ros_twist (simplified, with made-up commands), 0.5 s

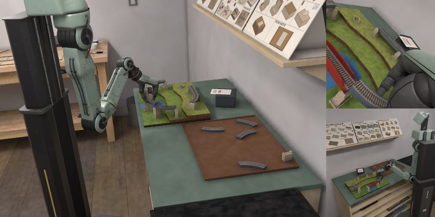R 262 400 111, 2 2 -100, 78 63 2, 13, tips 19 33 149, 21 77 150, 8 54 76, -14 51 68. Base. Camera 744 -1348 876, -21 88 -42, 98 20 -6

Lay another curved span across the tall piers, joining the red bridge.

twist: {linear: {x: -0.003, y: -0.002, z: -0.033}, angular: {x: 0.02, y: 0.00, z: 0.02}}
gripper: {position: 0.000}
thumb: {thumb_x: 0.000, thumb_y: 0.000, thumb_z: 0.000}
index: {index_x: 0.000, index_y: 0.000, index_z: 0.000}
middle: {middle_x: 0.000, middle_y: 0.000, middle_z: 0.000}
ring: {ring_x: 0.000, ring_y: 0.000, ring_z: 0.000}
cmd_vel: {linear: {x: 0.000, y: 0.000}, angular: {z: 0.000}}
